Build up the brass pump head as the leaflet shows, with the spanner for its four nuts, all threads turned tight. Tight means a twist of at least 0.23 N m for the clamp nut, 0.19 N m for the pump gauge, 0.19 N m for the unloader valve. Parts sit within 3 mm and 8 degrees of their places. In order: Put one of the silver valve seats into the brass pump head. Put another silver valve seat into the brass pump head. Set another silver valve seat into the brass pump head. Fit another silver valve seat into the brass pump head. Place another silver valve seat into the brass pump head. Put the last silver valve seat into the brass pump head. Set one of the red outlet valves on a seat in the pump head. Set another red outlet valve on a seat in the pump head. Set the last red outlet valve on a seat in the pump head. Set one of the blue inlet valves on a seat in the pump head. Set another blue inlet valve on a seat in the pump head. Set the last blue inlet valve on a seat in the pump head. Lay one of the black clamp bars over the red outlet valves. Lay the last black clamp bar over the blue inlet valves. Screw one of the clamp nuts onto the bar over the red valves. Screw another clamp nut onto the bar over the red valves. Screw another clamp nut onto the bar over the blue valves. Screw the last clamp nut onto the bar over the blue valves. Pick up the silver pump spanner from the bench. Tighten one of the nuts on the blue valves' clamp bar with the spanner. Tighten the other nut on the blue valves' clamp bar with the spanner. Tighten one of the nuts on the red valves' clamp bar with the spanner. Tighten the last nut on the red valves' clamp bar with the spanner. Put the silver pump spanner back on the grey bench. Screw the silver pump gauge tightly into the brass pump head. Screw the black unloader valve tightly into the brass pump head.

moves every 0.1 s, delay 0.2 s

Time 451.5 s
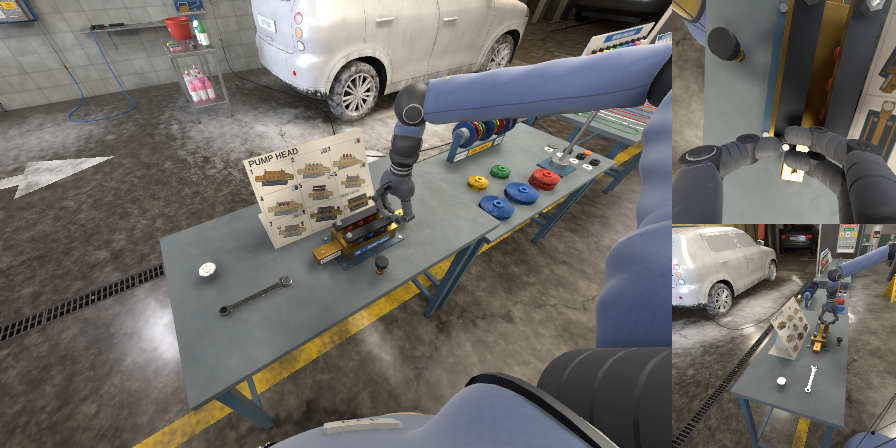C547 R545649400500600500444500583003t500485658i515510660m485511660e639531359 E485546

R498499499500528500500e501504500
R499499499500528500500
R499499499500522500500t500503499i500498499m500497499
R499499499t500499500i500501500m500501500
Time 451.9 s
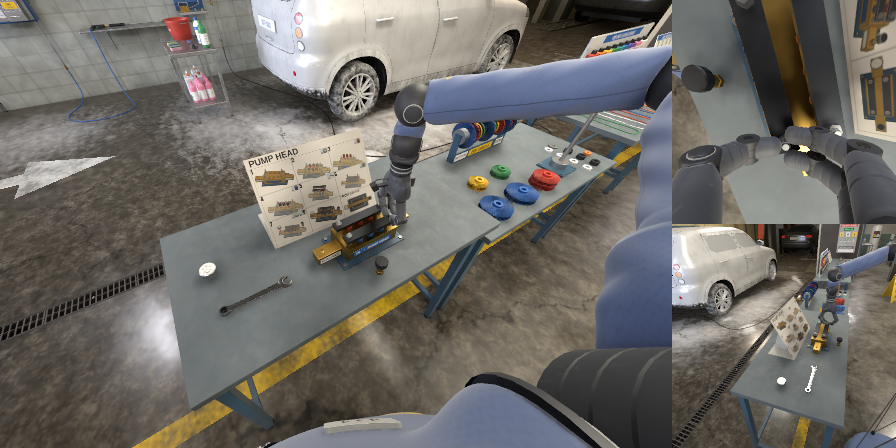C547 R545649400500600500483500598003t500485658i515510660m485511660e639532359 E485546

Rt500498500i500502500m500502500
Rt500497500i500504500m500503500
Rt500496500i500505500m500505500
Rt500496500i500506500m500506500
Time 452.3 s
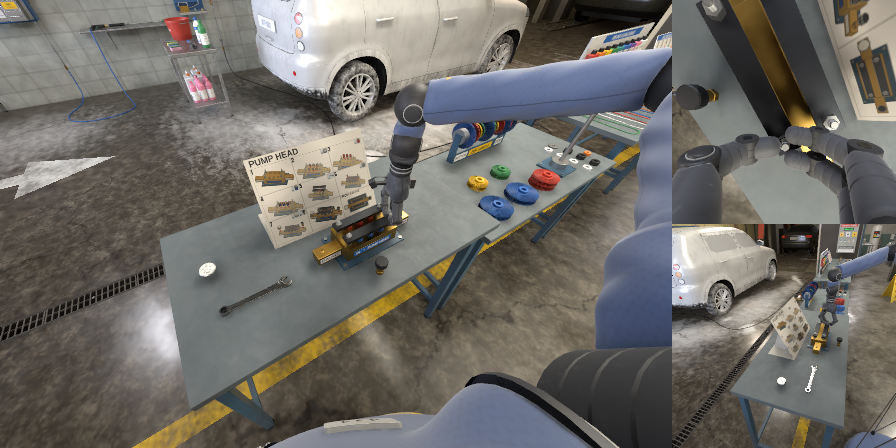C547 R545649400499600500497500600005t500484658i515511660m485512660e639532359 E485546

Rt500498500m500504500
hold
Rt500501500
hold
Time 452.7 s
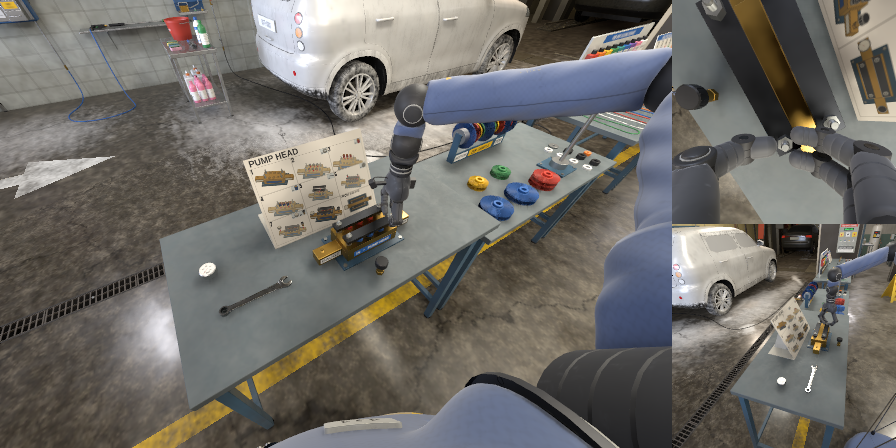C547 R545649400499600500497500600015t500480658i515517660m485517661e639533359 E485546

hold
R499492498502501500500
R498485498503500500500
R495482496503495500500e501490497
R489483493503489499500e493481501
R479486488502480499500e486475505
